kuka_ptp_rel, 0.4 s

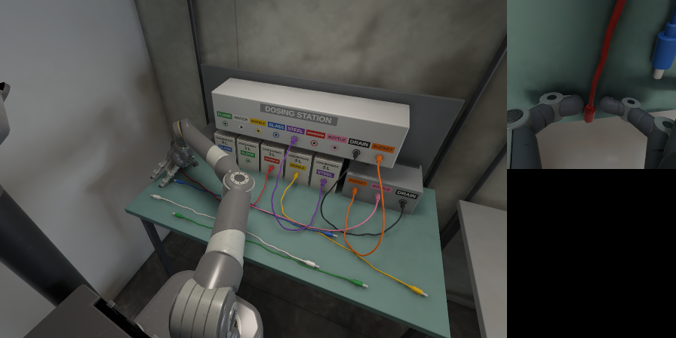R joints -17 93 99 56 -118 89 -126, 578 614 826, 1 38 -92, -99 14 5, 20, tips 0 -22 157, 30 125 156, 0 21 160, -30 125 157. Torso joints 677. Base. Camera -73 -213 1648, 65 40 -65, 50 -86 -2

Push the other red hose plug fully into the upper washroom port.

GRIP(7.2)
SET_thumb({thumb_x 0.0, thumb_y 4.2, thumb_z 0.3})
SET_middle({middle_x 0.0, middle_y -6.3, middle_z 0.0})
